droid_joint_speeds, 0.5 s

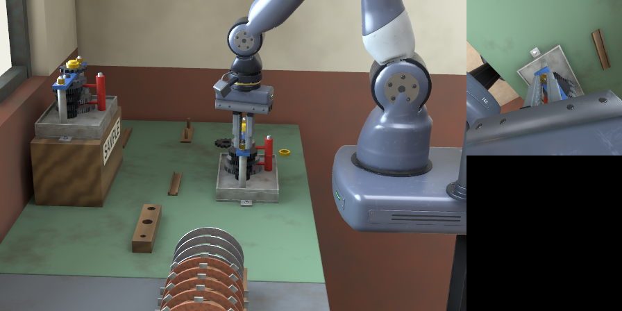R joints 7 22 117 -1 40 -81, 364 -37 130, 0 -1 -100, 96 -26 0, 12. Torso joints 575. Camera 368 1437 669, 1 -93 -36, -100 -2 2

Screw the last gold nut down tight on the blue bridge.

[0.00, 0.00, 0.01, 0.01, -0.01, 2.01, 0.98, 0.000]
